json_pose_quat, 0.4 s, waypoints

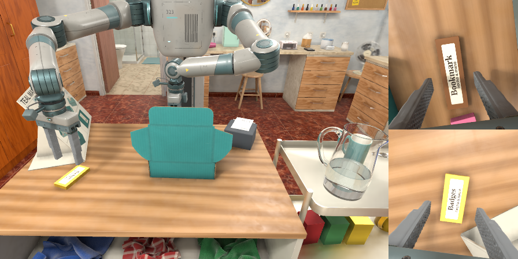R 725 -352 85, 0 0 -100, -33 -94 0, 78. L 435 -13 54, 0 0 -100, -100 8 0, 71. Base. Camera 1380 72 547, -88 -1 -47, -1 100 1
{"right": {"position": [0.725, -0.352, 0.085], "rotation": [0.001, 0.985, -0.170, -0.002], "gripper": 0.078}, "left": {"position": [0.435, -0.013, 0.054], "rotation": [0.001, 0.679, -0.734, 0.000], "gripper": 0.071}, "base": [0.000, 0.000, 0.000]}

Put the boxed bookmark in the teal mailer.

{"right": {"position": [0.725, -0.351, 0.085]}, "left": {"position": [0.435, -0.014, 0.014], "rotation": [0.000, 0.679, -0.734, 0.001]}}
